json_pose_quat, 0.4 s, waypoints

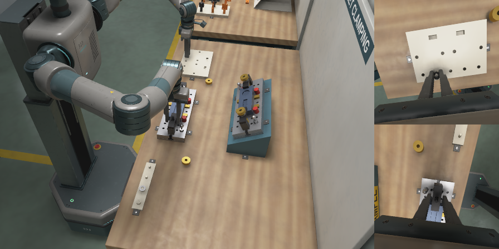R 496 -106 931, -1 0 -100, -100 0 1, 36. L 461 447 883, 0 0 -100, 0 -100 0, 17. Base. Camera 720 -1077 1936, -11 68 -72, 98 17 1
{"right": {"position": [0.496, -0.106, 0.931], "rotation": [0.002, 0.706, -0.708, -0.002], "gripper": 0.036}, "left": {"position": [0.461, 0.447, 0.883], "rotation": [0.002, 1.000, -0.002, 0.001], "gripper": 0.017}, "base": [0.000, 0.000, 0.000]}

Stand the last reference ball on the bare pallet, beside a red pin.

{"right": {"position": [0.492, -0.125, 0.973]}, "left": {"position": [0.462, 0.437, 0.908], "gripper": 0.000}}
